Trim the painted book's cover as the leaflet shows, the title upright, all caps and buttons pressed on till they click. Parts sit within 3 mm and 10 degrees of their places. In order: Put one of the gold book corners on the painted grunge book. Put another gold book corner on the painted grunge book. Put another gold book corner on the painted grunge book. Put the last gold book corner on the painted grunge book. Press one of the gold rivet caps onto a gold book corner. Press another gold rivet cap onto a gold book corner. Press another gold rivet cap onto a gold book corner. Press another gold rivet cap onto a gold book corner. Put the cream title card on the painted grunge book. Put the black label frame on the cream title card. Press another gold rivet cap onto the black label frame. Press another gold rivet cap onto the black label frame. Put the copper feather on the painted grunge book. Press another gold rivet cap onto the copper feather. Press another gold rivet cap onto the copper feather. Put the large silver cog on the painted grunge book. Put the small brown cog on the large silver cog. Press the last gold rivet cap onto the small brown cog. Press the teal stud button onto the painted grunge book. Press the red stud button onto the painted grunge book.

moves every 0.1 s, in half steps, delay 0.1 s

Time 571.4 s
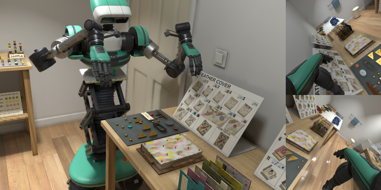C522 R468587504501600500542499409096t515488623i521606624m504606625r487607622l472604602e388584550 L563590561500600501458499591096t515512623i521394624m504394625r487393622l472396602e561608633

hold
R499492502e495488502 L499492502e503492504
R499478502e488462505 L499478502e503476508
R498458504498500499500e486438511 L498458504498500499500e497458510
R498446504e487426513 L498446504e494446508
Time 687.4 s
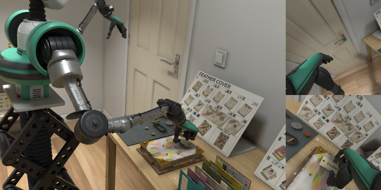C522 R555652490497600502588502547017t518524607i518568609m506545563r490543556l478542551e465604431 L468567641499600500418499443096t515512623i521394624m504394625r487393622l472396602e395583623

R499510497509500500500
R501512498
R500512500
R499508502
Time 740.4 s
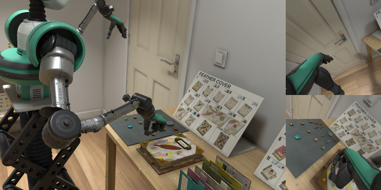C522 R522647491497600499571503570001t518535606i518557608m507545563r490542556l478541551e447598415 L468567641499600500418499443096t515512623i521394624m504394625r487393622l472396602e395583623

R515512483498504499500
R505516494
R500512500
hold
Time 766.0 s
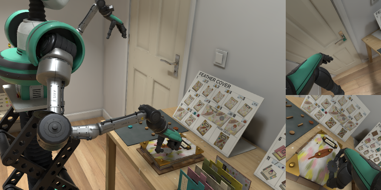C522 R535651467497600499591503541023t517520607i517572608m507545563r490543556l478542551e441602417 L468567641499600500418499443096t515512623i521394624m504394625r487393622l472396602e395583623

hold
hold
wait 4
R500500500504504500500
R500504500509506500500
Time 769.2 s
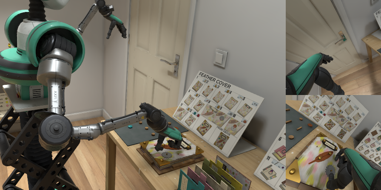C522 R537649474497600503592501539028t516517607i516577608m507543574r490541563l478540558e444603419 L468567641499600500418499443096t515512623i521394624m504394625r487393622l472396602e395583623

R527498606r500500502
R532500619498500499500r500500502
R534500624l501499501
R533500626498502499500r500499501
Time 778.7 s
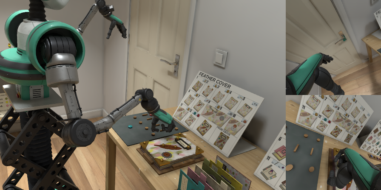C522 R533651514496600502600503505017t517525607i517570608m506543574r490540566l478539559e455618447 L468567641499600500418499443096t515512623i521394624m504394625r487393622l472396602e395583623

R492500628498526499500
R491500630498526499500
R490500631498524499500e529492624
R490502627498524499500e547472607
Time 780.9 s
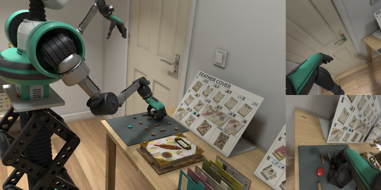C522 R530662564498600500596502471008t517530605i518563606m506543573r490540565l479539559e468612494 L468567641499600500418499443096t515512623i521394624m504394625r487393622l472396602e395583623

Rt500499502i499502502m500500501r500500501l500500501
Rt500499501
hold
Ri500501500
hold
Rt500503500i500497500
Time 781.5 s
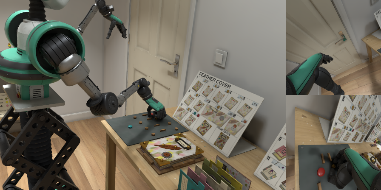C522 R530663564498600500596502471009t517529607i518565608m506543574r490540566l479539560e468612494 L468567641499600500418499443096t515512623i521394624m504394625r487393622l472396602e395583623

Rt500505500i500495500
hold
Ri500495500
Ri500495500
Rt500501500i500495500
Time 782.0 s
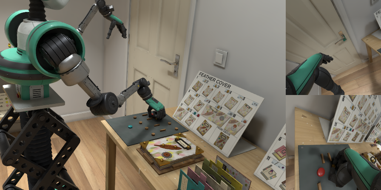C522 R530663564498600500596502471002t517534607i518559608m506543574r490540566l479539560e468612494 L468567641499600500418499443096t515512623i521394624m504394625r487393622l472396602e395583623

Rt501500498i501497498
Rt502507495i502492494m500500498r500501498l500500498
Rt502514491i503487490m500500497r500500497l501500497
Rt502515492i503486491m500500497
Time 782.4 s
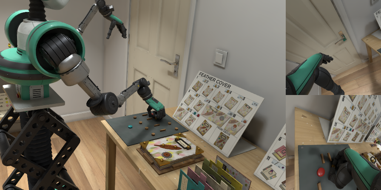C522 R531663564498600500596502471001t519534605i519557608m506543572r490541564l479539558e468612494 L468567641499600500418499443096t515512623i521394624m504394625r487393622l472396602e395583623

R498498499t500512494i502488493m500500497r500500497l501501497
R498486499t499508497i501492496m500500497r500500497
R499470497t499507497m500500497l500500498
R502444487m500500497r500500497l500500498
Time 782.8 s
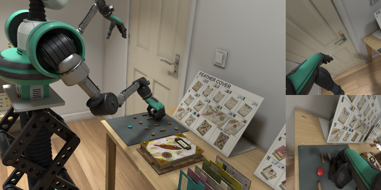C522 R530660563498600500596501471001t518534606i518557608m506543568r490540561l479540555e468612493 L468567641499600500418499443096t515512623i521394624m504394625r487393622l472396602e395583623

R504426470502498501500m500500497l500500498
R506428440500496500500t501508497i502491495m500500497r500501497l500501498e523506437
R505444411500494500500t501509496i502490494m500500497l500501498e522510412
R505470388499490502500t501511495i503488493m500501498e508512390
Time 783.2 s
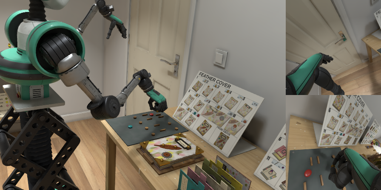C522 R531648555499600500596501473001t518534606i518557608m507543565r490541558l479540553e471613487 L468567641499600500418499443096t515512623i521394624m504394625r487393622l472396602e395583623

R507488376499490502500t501513493i503486491m500501498r499501498e495510381
R508496369498490499500t501514492i501485490m500501499l500501499
R508498369500490500500t503516491i498485489m500501499
R508498369499490502500r500502499
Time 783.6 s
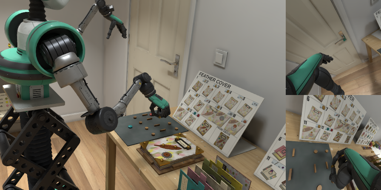C522 R532645526498600501598502480001t516534606i520557609m506545563r490542556l478542551e469614456 L468567641499600500418499443096t515512623i521394624m504394625r487393622l472396602e395583623

R509498370499490502500
R509498370498490499500
R507498371498490499500e466448380
R507498371500488500500e460440388
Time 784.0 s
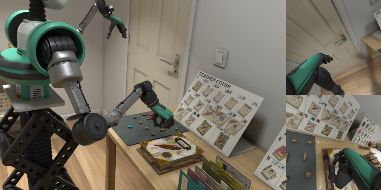C522 R534645499498600500599502488001t519535606i518557609m506545563r490543556l478542551e462607431 L468567641499600500418499443096t515512623i521394624m504394625r487393622l472396602e395583623

R508498374500490500500e450440403
R508498383500492500500
R507500398498492499500
R505504424497494501500
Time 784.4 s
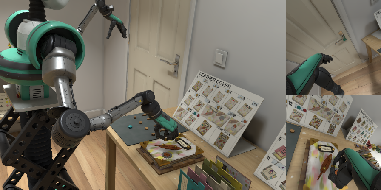C522 R535645475498600501600502495001t519534606i518557609m506545563r490543556l478542551e451596414 L468567641499600500418499443096t515512623i521394624m504394625r487393622l472396602e395583623

R505508451
R503514477
R500516491500500500500t500512493i503488491
R498512499t500507496i502492494m500500499l500500499
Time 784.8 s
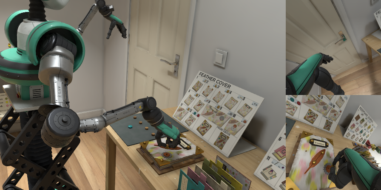C522 R535647468497600500600503496001t519534606i518557609m506545563r490543556l478542551e447595412 L468567641499600500418499443096t515512623i521394624m504394625r487393622l472396602e395583623

R500504500t500507497
Ri502492495
hold
hold
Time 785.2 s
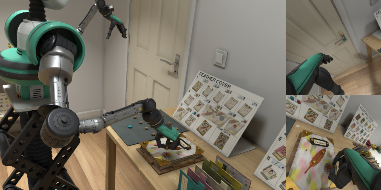C522 R535648468497600500600503496002t518534606i519557608m507545562r490543556l478542550e447595413 L468567641499600500418499443096t515512623i521394624m504394625r487393622l472396602e395583623

hold
hold
R501502498
R502506496
R502512496
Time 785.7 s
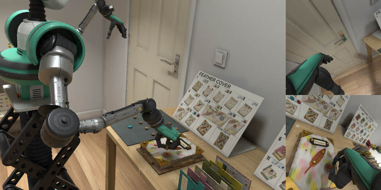C522 R535648468497600500600503496002t518534607i519557608m507545562r490543556l478542550e447595413 L468567641499600500418499443096t515512623i521394624m504394625r487393622l472396602e395583623

R500516500
R499518502
R500518500
R501516498
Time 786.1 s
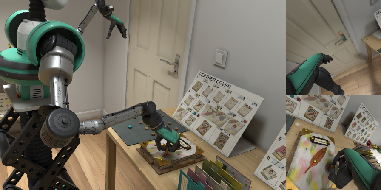C522 R535652468497600500600503496002t518534607i519557608m507545562r490543556l478542550e446596413 L468567641499600500418499443096t515512623i521394624m504394625r487393622l472396602e395583623

R498510499
R500508500
R500510500
R500512500t500508496m500500501l501500501
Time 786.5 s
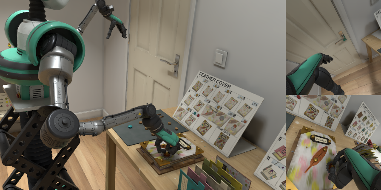C522 R535654468498600500600502496002t518534606i519557608m507545562r490543556l478542550e446597414 L468567641499600500418499443096t515512623i521394624m504394625r487393622l472396602e395583623

R498516499t500510496i501490494
R498516499t501511495i502488493
R498516499t501513494i502487492
Rt501515493i503485491
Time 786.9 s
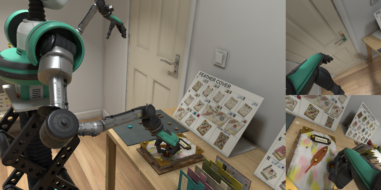C522 R535654468498600500600502496002t518534606i518557608m506545563r490544556l478542551e446597414 L468567641499600500418499443096t515512623i521394624m504394625r487393622l472396602e395583623

Rt502516492i504484490
hold
Ri503484489
hold
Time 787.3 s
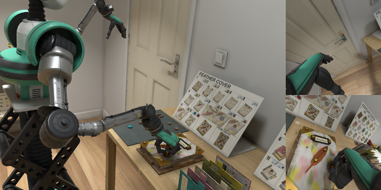C522 R535654468498600500600502496002t517534606i518558608m506545563r490544556l478542551e446597414 L468567641499600500418499443096t515512623i521394624m504394625r487393622l472396602e395583623

R499510497
R499504497
R500498500
R500492500
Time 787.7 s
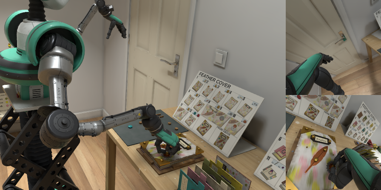C522 R535654468498600500600502496002t518534606i518557608m506545563r490544556l478542551e446597414 L468567641499600500418499443096t515512623i521394624m504394625r487393622l472396602e395583623

R500492500e504492496
R500492500t501514493i503485490
Rt501516491i504483488
hold
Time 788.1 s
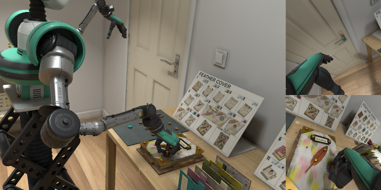C522 R535654468497600500600503496001t518535607i519557609m506545563r490544556l478542551e447596413 L469567641499600500418499443096t515512623i521394624m504394625r487393622l472396602e395583623

Rt501513493i503486491
Rt500505498i501495497
Rt500499500i500501500
Rt500498500i500502500
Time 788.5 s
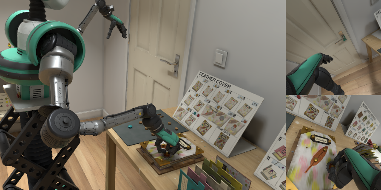C522 R535653468497600500600503496001t518534607i518557609m506545563r490544556l478542551e447596413 L469567641499600500418499443096t515512623i521394624m504394625r487393622l472396602e395583623

Rt500498500i500503500
R498500499t500496500i500505500m500500501r500499501l500500501
Rt499492499i499509499m500499505r500498503l500498504
Rt499492500i499509499m500499506r500496505l500499503
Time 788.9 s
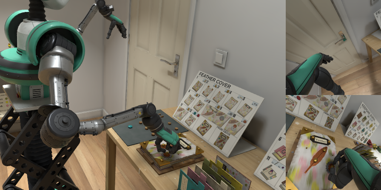C522 R535653468498600500600502496006t518531607i518561609m506545563r490543556l478542551e447596413 L468567641499600500418499443096t515512623i521394624m504394625r487393622l472396602e395583623

Rm500500506r500498506l501498505
Rt500498500m500500506r500499504l500500503
Rm500500505l500500503
Rm500499504r500500502l500500502
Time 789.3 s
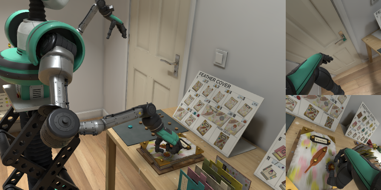C522 R535653467498600500600502496017t517525607i517569608m506544571r490540563l478540556e447596413 L468567641499600500418499443096t515512623i521394624m504394625r487393622l472396602e395583623

R500498500r500500502
R500488500r500500502
R499480502r500500502l500500501
R496484504500498500500
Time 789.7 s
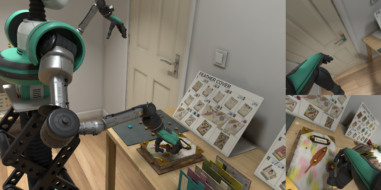C522 R535651468498600500600502496016t517525607i517569608m506543574r490540565l478540558e447596413 L468567641499600500418499443096t515512623i521394624m504394625r487393622l472396602e395583623

R491492513500496500500
R480496535500488500500
R467498557500480500500l501499501
R451500580500472500500
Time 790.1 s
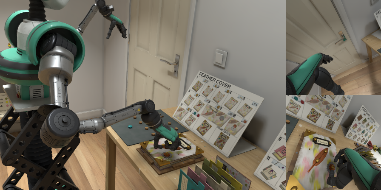C522 R533650472498600500600502502016t517525607i517569608m506543574r490540566l478540559e447596413 L468567641499600500418499443096t515512623i521394624m504394625r487393622l472396602e395583623

R442500598500468500500e521502508
R434500608500464500500
R433500610502464501500
R433500612502462501500
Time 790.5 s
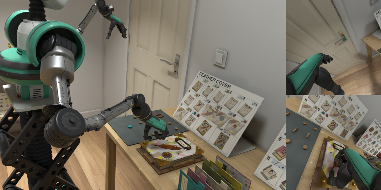C522 R522650490498600499598502522016t517525607i517569608m506543574r490540566l479539560e450596415 L468567641499600500418499443096t515512623i521394624m504394625r487393622l472396602e395583623

R433500612502462501500
R433500610502462501500
R433500610502464501500
R438506605502466501500
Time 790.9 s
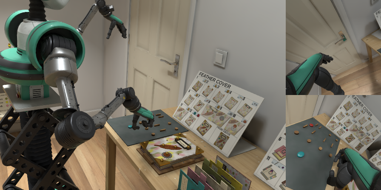C522 R509650513498600499588502547016t517525607i517569608m506543574r490540566l479539560e456602422 L468567641499600500418499443096t515512623i521394624m504394625r487393622l472396602e395583623

R443516595502468501500
R457530572502474501500
R471540548502484501500
R486536524502492501500
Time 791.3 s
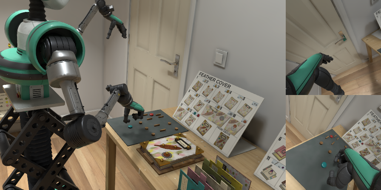C522 R497654534498600498574503567016t517525607i517569608m506543574r490540566l479539560e458611436 L468567641499600500418499443096t515512623i521394624m504394625r487393622l472396602e395583623

R496526509
R500512500
hold
hold
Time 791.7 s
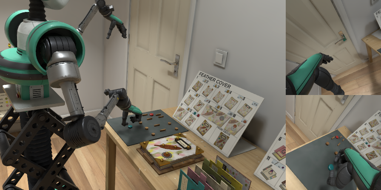C522 R496659536498600499573502568016t517525607i517569608m506543574r490540566l479539560e458612437 L468567641499600500418499443096t515512623i521394624m504394625r487393622l472396602e395583623

R500500500
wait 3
R501502498
R501506498
R501510498499500502500
R500514500
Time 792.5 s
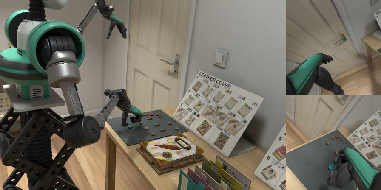C522 R496659536498600499573502568016t517525607i517569608m506543574r490540566l479539560e457612436 L468567641499600500418499443096t515512623i521394624m504394625r487393622l472396602e395583623

R500516500
R500516500
R500512500
R500508500
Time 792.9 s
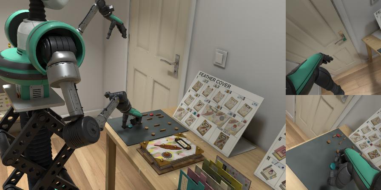C522 R496663536497600499573503568016t517525607i517569608m506543574r490540566l479539560e457613437 L468567641499600500418499443096t515512623i521394624m504394625r487393622l472396602e395583623

hold
hold
hold
R500500500t500505500i500495500
hold
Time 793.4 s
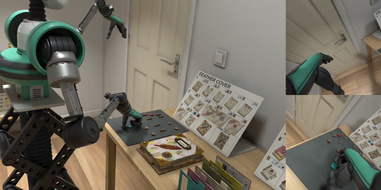C522 R496664536497600499573503568015t517525607i517568608m506543574r490540566l479539560e457613437 L468567641499600500418499443096t515512623i521394624m504394625r487393622l472396602e395583623

Ri500495500
Rt500502500i501495500
Ri501495500
Rt500497500i500499500
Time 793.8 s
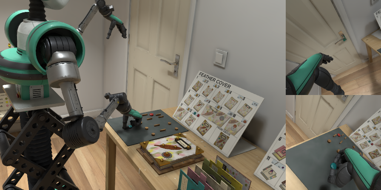C522 R496664536497600499573503568009t517529607i518563608m506543574r490540566l479539560e457613437 L468567641499600500418499443096t515512623i521394624m504394625r487393622l472396602e395583623

Rt501504497i501495497m500500499r500500499l500500499
Rt501512494i502490494m500500497r500500497l500500497
Rt502517492i503486492l501500497
Rt501515493m500500497r500500497
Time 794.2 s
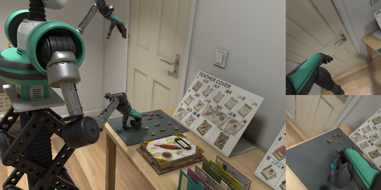C522 R496664536497600499573503568007t518530606i519562608m507543572r490540564l479539557e457613437 L468567641499600500418499443096t515512623i521394624m504394625r487393622l472396602e395583623

R500492500t501517492i502483491m500500497r500500497l501501497
R500482500m500500497
R504464497m500500497r500500497
R509444491500502500500m500500497r500500497l500500498
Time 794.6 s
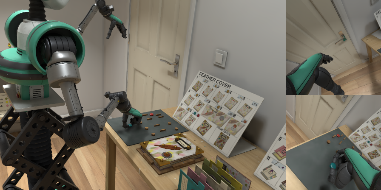C522 R496661536497600499573503568006t518531606i521562608m507543568r490540561l479540555e457613437 L468567641499600500418499443096t515512623i521394624m504394625r487393622l472396602e395583623

R522436478500504500500
R541444463500506500500t502516491i500483489m500500497r500501497l500500498
R559462445500510500500
R573482431500514500500
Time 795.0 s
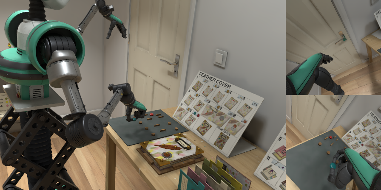C522 R504649528497600499576503565006t518531607i520562609m507544565r490541557l479540552e461607431 L468567641499600500418499443096t515512623i521394624m504394625r487393622l472396602e395583623

R583494423500514500500m500501498r499501499l500501499e515452452
R588498419498514499500
R588498419498516499500
R587498421500516500500r500502499l500501499
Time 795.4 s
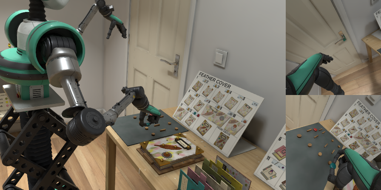C522 R522648511497600499583503556007t519531607i520562609m507544563r490541557l478541551e464598422 L468567641499600500418499443096t515512623i521394624m504394625r487393622l472396602e395583623

R580498426500514500500
R571498435500512500500
R552502450498510499500
R535508466498508499500
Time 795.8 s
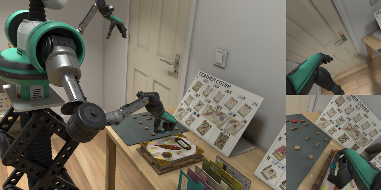C522 R536648498497600499587503549007t519531607i520562609m507544563r490543556l478542551e465592418 L468567641499600500418499443096t515512623i521394624m504394625r487393622l472396602e395583623

R518512482
R507514495
R500512500
hold
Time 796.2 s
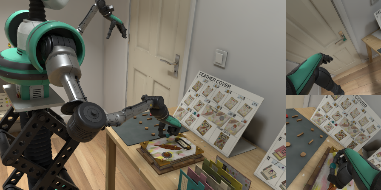C522 R538651496497600499588503547007t519531607i520562609m507544563r490543556l478542551e465593419 L468567641499600500418499443096t515512623i521394624m504394625r487393622l472396602e395583623

hold
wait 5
R503502499
R504506497
R502512496
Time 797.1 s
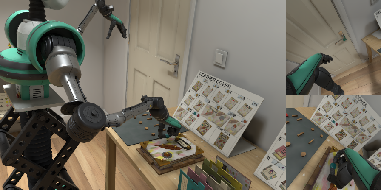C522 R539652495497600499588503547007t519531607i520562609m507544563r490543556l478542551e465593419 L468567641499600500418499443096t515512623i521394624m504394625r487393622l472396602e395583623

R501516498
R500514500
R500510500
R500508500
